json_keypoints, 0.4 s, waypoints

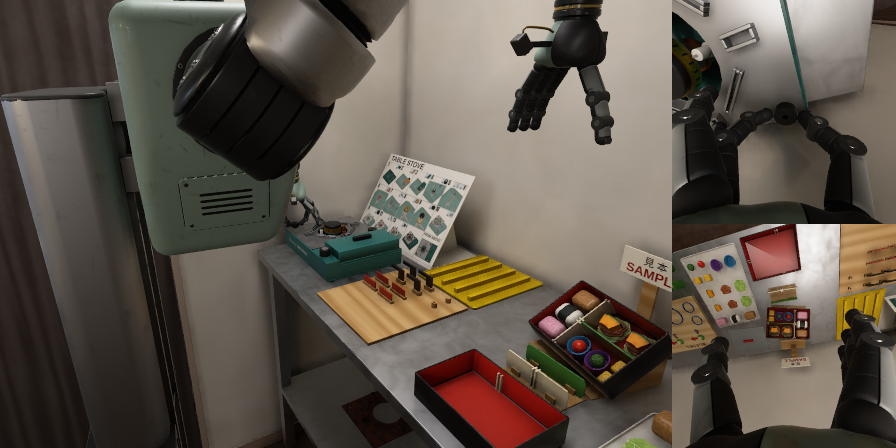R 550 -102 1334, 0 0 -100, 0 100 0, 126, tips 0 -75 145, 23 74 147, 0 74 147, -23 74 147. L 329 714 943, 9 14 -99, -97 25 -5, 28, tips 0 25 145, 23 -77 145, 0 -20 146, -23 -77 145. Base. Camera 8 -621 1432, 31 89 -34, 94 -34 -3
{"right": {"points": [550.1, -101.7, 1453.8, 549.9, -175.0, 1334.0, 549.8, -28.9, 1333.6], "thumb": [0.0, -75.3, 145.1], "index": [23.0, 73.7, 146.7], "middle": [0.0, 73.7, 146.7], "ring": [-23.0, 73.7, 146.7]}, "left": {"points": [318.5, 697.1, 1061.8, 306.1, 719.5, 942.2, 352.1, 707.9, 944.7], "thumb": [0.0, 24.9, 144.5], "index": [23.0, -77.5, 145.0], "middle": [0.0, -20.4, 146.1], "ring": [-23.0, -77.3, 145.1]}, "base": [0.0, 0.0, 0.000]}

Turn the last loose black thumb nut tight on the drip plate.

{"right": {"points": [550.0, -101.6, 1453.9, 549.7, -175.0, 1334.1, 549.7, -28.9, 1333.6], "index": [23.0, 73.6, 146.8], "middle": [0.0, 73.6, 146.8], "ring": [-23.0, 73.6, 146.8]}, "left": {"points": [321.3, 693.8, 1060.1, 303.4, 713.1, 940.3, 354.0, 713.9, 943.6], "thumb": [0.0, 25.6, 144.5], "index": [23.0, -97.1, 133.9], "middle": [0.0, -23.1, 146.1], "ring": [-23.0, -97.0, 134.0]}, "base": [0.0, 0.2, 0.000]}
